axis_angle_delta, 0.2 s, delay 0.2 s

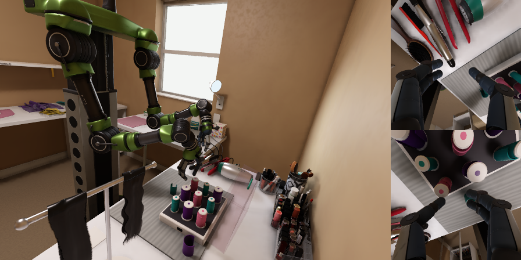R 553 -45 133, 1 -1 -100, -47 -88 1, 39, tips 0 -29 145, 12 28 147, -12 28 147. L 523 200 178, 0 0 -100, 67 -74 0, 49, tips 0 33 145, 12 -32 146, -12 -33 147. Base. Camera 811 -703 593, -34 88 -32, 91 40 12

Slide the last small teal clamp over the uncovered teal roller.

right position: -6.8 -1.4 -2.8; rotation: 0.05 0.02 -1.00 11.4; gripper: 3.9; thumb: 0.0 0.0 0.1; index: 0.0 0.0 0.0; middle: 0.0 0.0 0.0
left position: 0.0 0.0 0.0; gripper: 4.9; thumb: 0.0 0.0 0.0; index: 0.0 0.0 0.0; middle: 0.0 0.0 0.0
base: 0.0 0.0 0.0
